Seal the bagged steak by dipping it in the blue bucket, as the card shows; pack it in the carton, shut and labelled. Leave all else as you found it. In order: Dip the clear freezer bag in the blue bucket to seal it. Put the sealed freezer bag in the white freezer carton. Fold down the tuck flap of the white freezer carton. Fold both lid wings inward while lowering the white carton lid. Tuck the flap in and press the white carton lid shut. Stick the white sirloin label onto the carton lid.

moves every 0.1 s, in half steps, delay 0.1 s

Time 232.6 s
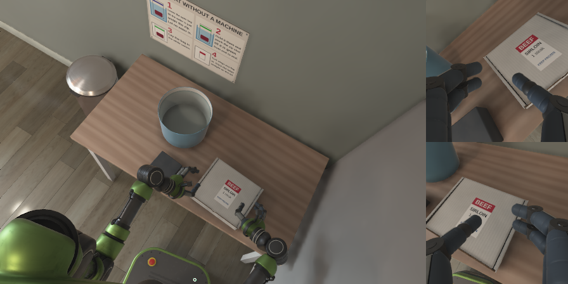C566 R575817317506562579600500492040t500471645i512527647m488528646e531772209 L519815344567558546525540412039t500529646i512472646m488472647e438774258

hold
hold
hold
hold
L499498498
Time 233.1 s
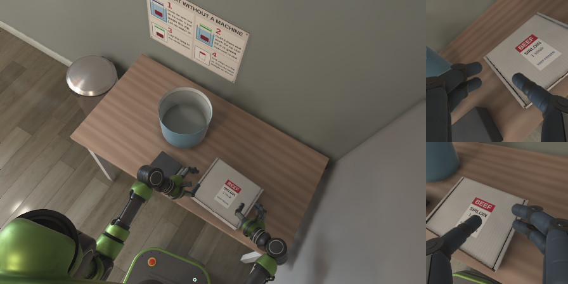C566 R575818317506562579600500492040t500471645i512527647m488528646e531772209 L519815344567559546525540412039t500529646i512472646m488472647e438774257

hold
hold
hold
hold
hold
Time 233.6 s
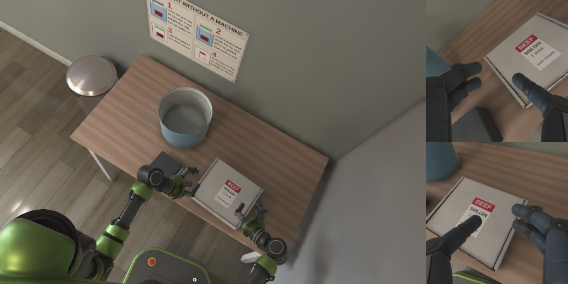C566 R575817317506562579600500492040t500471645i512527647m488528646e531772209 L519815344567559546525540412039t500529646i512472646m488472647e438774257

done
